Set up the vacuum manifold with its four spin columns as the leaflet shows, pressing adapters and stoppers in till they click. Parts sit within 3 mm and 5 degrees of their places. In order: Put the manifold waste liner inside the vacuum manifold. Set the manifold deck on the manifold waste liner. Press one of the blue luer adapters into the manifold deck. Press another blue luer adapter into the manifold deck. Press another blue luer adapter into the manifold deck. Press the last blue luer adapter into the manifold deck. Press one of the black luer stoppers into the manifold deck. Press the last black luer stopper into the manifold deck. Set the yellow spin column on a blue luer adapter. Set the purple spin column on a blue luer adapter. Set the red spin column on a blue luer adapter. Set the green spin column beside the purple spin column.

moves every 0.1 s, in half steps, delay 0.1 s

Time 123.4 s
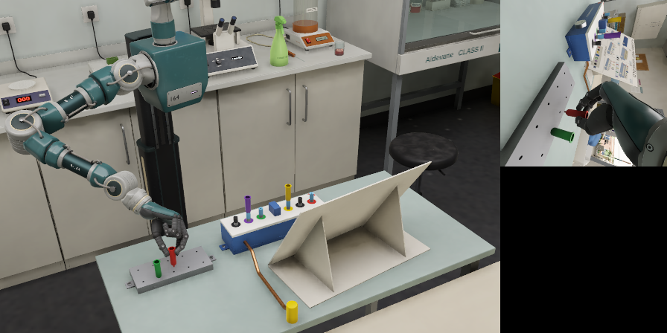C529 R438716538519570432597499526010t515532624i524556626m506558625r490540561l479540554e335653593

R552460585504494502500
R568462585505494501500
R576464578505494501500r500501499l500501499
R581468575e548554474
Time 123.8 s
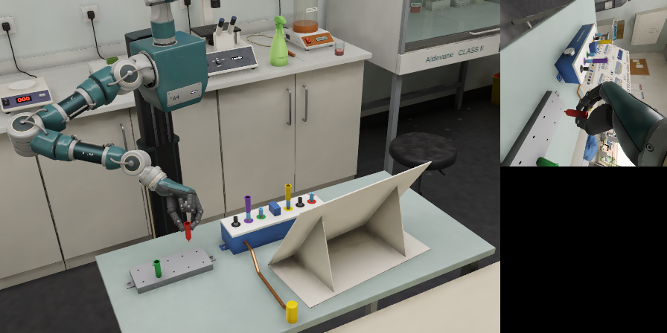C529 R451707557521573435595499530010t515532624i524556626m506558625r490541558l479540553e338658592

R585470573504494502500t501508498r499501499l500501499e566562471
R587472570504494502500r499501499e578566471
R590474568505494501500e591566473
R591476565505496501500e600560474
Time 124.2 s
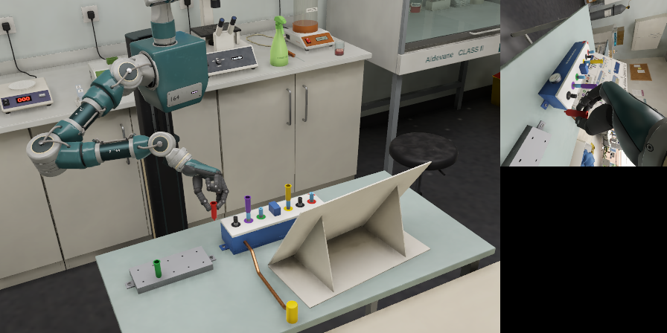C529 R469701571522575438594500534010t515532624i524556626m506558625r490542557l478541552e355672586

R593478564503494501500e610552478
R594480561503494501500
R597480559503494501500
R598482556505496501500
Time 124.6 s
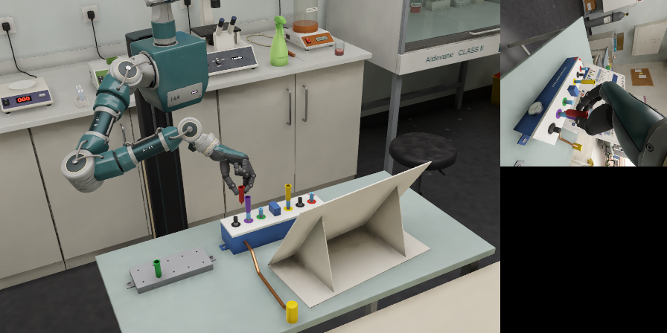C529 R486698582524577441593500537010t515532624i524556626m506558625r490542557l478541552e373680583

R599484554505496501500
R601486550503496501500
R603488546503494501500
R605492541504494500500
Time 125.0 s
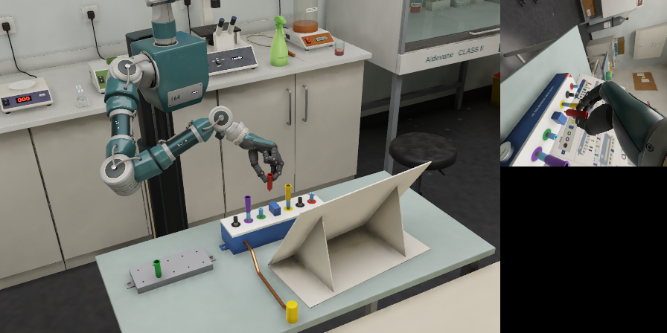C529 R510694594525579444592500540010t515532624i524556626m506558625r490542557l478541552e405685584

R605498533504496500500
R598504521
R587512507500498500500
R561516490
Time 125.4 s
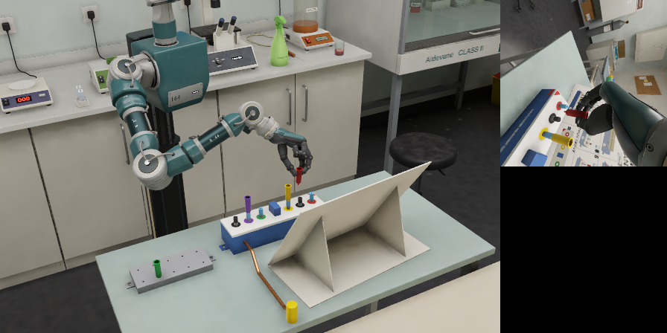C529 R530695599525581447591500542010t515532624i524556626m506558625r490542557l478541552e424683589

R537516481
R515512486
hold
hold
